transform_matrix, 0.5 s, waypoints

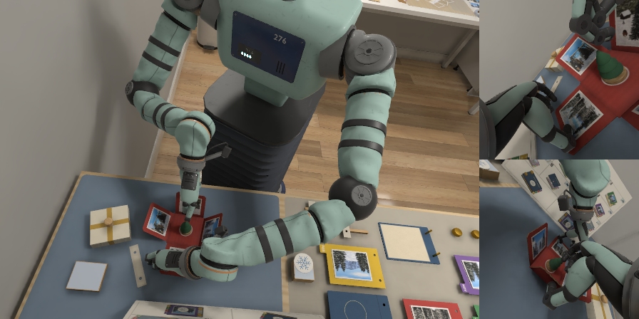R 442 23 853, 1 0 -100, 92 39 1, 29, tips 13 11 91, 13 68 92, 5 37 62. L 580 55 804, 3 -8 -100, -38 92 -9, 33, tips 13 -8 92, 13 -71 92, 5 -37 62. Base. Camera 719 220 1528, -56 -20 -80, -49 86 13
right matrix: -0.393 0.920 0.011 0.442 0.920 0.393 0.003 0.023 -0.002 0.011 -1.000 0.853; gripper: 0.029; thumb: 0.013 0.011 0.091; index: 0.013 0.068 0.092; middle: 0.005 0.037 0.062
left matrix: -0.926 -0.377 0.035 0.580 -0.378 0.922 -0.078 0.055 -0.003 -0.085 -0.996 0.804; gripper: 0.033; thumb: 0.013 -0.008 0.092; index: 0.013 -0.071 0.092; middle: 0.005 -0.037 0.062
base: 0.000 0.000 0.000

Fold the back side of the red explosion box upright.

right matrix: -0.391 0.920 0.001 0.442 0.920 0.391 -0.003 0.023 -0.003 0.000 -1.000 0.855; gripper: 0.024; thumb: 0.014 0.015 0.091; index: 0.013 0.064 0.092; middle: 0.005 0.037 0.063
left matrix: -0.926 -0.376 0.035 0.580 -0.377 0.923 -0.081 0.055 -0.002 -0.088 -0.996 0.801; gripper: 0.034; thumb: 0.012 -0.007 0.093; middle: 0.006 -0.037 0.062
